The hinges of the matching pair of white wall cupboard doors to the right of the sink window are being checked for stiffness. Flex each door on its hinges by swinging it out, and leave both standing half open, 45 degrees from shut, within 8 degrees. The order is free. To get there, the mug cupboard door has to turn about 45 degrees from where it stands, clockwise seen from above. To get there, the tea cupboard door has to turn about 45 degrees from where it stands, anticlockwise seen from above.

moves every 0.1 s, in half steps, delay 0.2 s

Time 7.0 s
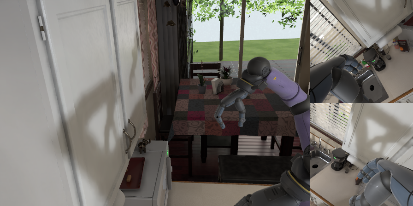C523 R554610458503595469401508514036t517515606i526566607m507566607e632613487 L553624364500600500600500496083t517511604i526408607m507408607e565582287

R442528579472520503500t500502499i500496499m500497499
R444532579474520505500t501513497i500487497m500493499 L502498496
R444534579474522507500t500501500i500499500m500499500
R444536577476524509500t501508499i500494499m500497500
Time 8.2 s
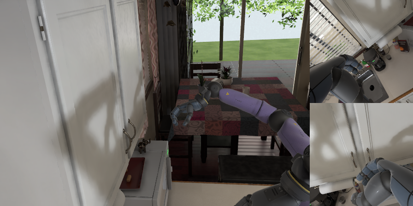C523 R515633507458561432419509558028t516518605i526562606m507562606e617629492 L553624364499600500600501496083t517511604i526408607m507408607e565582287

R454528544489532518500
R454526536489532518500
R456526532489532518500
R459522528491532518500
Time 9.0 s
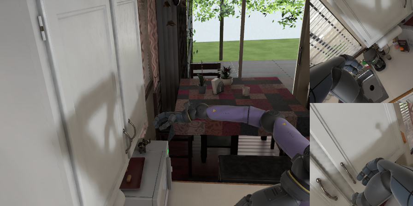C523 R494644525418536455453504588028t516518605i526562606m507562606e608627491 L553624364499600500600501496083t517511604i526408607m507408607e565582287

R462510506493534518500
R464506502493532516500
R466504498495532516500
R472500497495528514500
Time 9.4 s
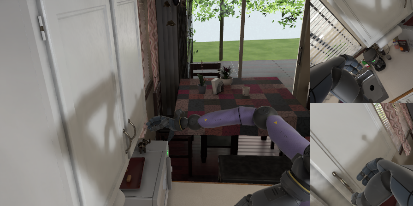C523 R485647528406523475476505597028t516518605i526562606m507562606e597619486 L553624364499600500600501496083t517511604i526408607m507408607e565582287

R478500495495524512500
R486498495498518510500
R492496494500512506500e475500487
R498496496e488504495
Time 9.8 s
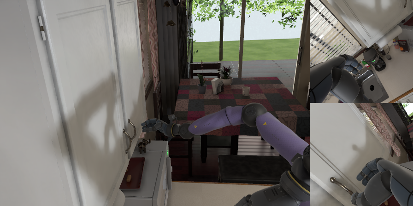C523 R479648529401514492493506600028t516518605i526562606m507562606e585614479 L553624364499600500600500496083t517511604i526408607m507408607e565582287

hold
hold
hold
hold
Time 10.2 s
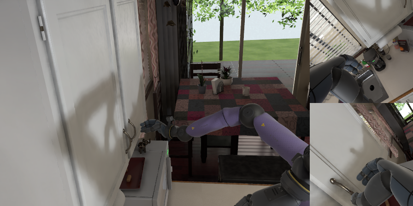C523 R479648529401513495495506600028t516518605i526562606m507562606e584614479 L553624364499600500600501496083t517511604i526408607m507408607e565582287

hold
R504494494
R506490494
R506490494
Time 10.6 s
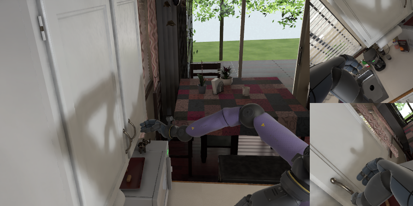C523 R479648529401513494495506600028t516518605i526562606m507562606e584614479 L553624364500600500600500496083t517511604i526408607m507408607e565582287

hold
hold
R498506496
R488516497t500505500i500495500m500495500
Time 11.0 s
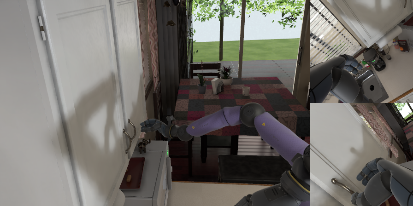C523 R479647528401513494495506600028t516518605i526562606m507562606e585613478 L553624364499600500600501496083t517511604i526408607m507408607e565582287

R474512497
R462502494t500505500i500495500m500495500
R462498492t500504500i500495500m500495500
R468498491t500503500i500495500m500495500
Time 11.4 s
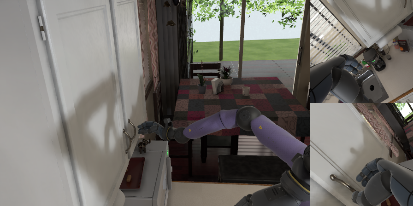C523 R473650529401513494495506600019t517523605i526558606m507558606e579617476 L553624364499600500600501496083t517511604i526408607m507408607e565582287

R480496493t500503500i500495500m500495500
R488494495t500504500i500495500m500495500
R496494498t500504500i500495500m500495500
Rt500504500i500495500m500495500
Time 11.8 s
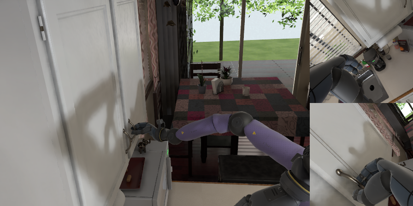C523 R467650528401513495495505600008t517527606i526551606m507551606e573620473 L553624364499600500600501496083t517511604i526408607m507408607e565582287

R502496496t500504500i500495500m500495500
Rt500505500i500496500m500496500
Rt500505500i500497500m500497500
Rt500505500
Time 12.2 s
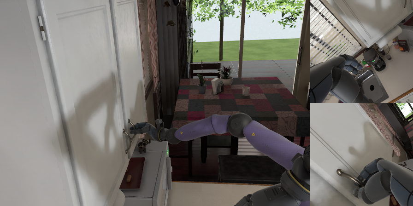C523 R467650528401513494495506600000t517531606i526546606m507546606e572620473 L553624364499600500600501496083t517511604i526408607m507408607e565582287

R504496496t500505498i500497498m500498499
Rt502516493i500489494m500494497
Rt504527485i500482488m500490494
R508496498t504529483i500480487m500489494
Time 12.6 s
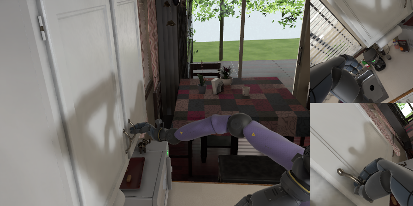C523 R467650528401513494495505600000t517535605i526543606m507543606e572620473 L553624364499600500600501496083t517511604i526408607m507408607e565582287

R512496499
R516496499
R522496499t504526485
R536496500498502502500
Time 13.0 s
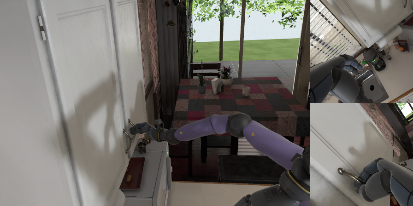C523 R467650527401513494495505600000t517538604i526542605m507542605e573620473 L553624364500600500600500496083t517511604i526408607m507408607e565582287

R554494499i500481487
R572494501500504500500
R580494506500504500500
R588494510500504502500
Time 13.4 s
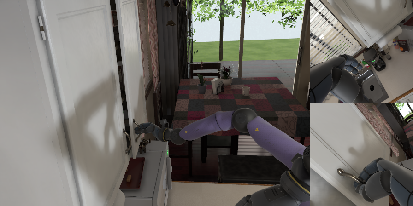C523 R476650527401513496497506600000t517537604i526542605m507542605e581615477 L553624364499600500600501496083t517511604i526408607m507408607e565582287

R595494514500506502500
R601494521500506502500e593490530
R603492527500506500500i500482488
R603494533500506500500
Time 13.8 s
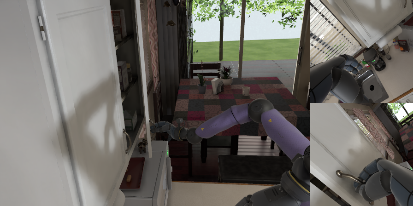C523 R495650529401512499500506600000t517537604i526541605m507541605e598610483 L553624364500600500600500496083t517511604i526408607m507408607e565582287

R600494537502506502500
R596494541m500491495
R592494544500504502500
R590494548500506502500
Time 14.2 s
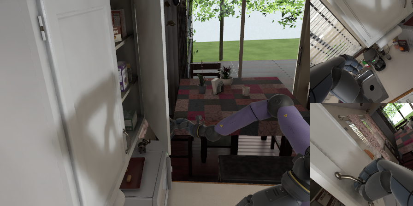C523 R515650535401512502503505600000t517537604i526541605m507541605e616609486 L553624364499600500600500496083t517511604i526408607m507408607e565582287

R586494552500506500500
R578494552500506500500
R568494547t503520490i500486491m500493496
R554494539500504502500t501507498i500495498m500498499
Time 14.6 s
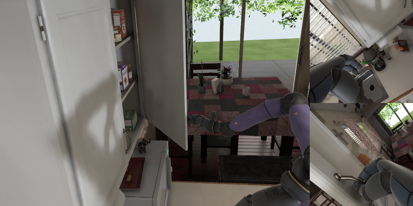C523 R533650545401511506507506600000t517538604i526541605m507541605e627608485 L553624364500600500600500496083t517511604i526408607m507408607e565582287

R541494530t500499500i500501500m500501500
R529494519500502500500t500497500i500503500m500503500
R518494511t500496500i500505500m500505500
R514494503t500490500i500510500m500509500
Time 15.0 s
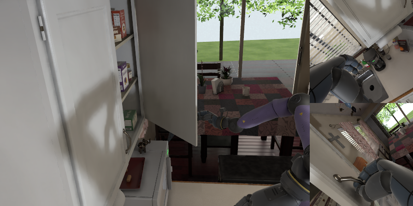C523 R542650553401511508509506599000t517535604i526543605m507543605e632609485 L553624364500600500600500496083t517511604i526408607m507408607e565582287

R512496499t500490501i500510501m500510501
R510496496t500493501
Ri500504501m500504501
hold
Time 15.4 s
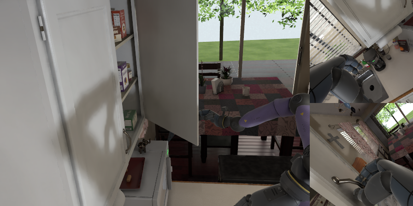C523 R543650554401511508509506599011t517526605i526553606m507553606e633609485 L553624364499600500600500496083t517511604i526408607m507408607e565582287

R502496496
hold
hold
R512496495t500493500i500508500m500508500
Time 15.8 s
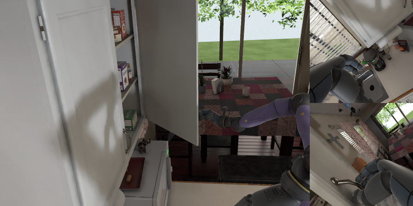C523 R543650553401511508509506599014t517525605i526554607m507554607e633609485 L553624364499600500600501496083t517511604i526408607m507408607e565582287

R524496491
R537496484t500495500i500506500m500506500
R547496470
R547496446498502500500
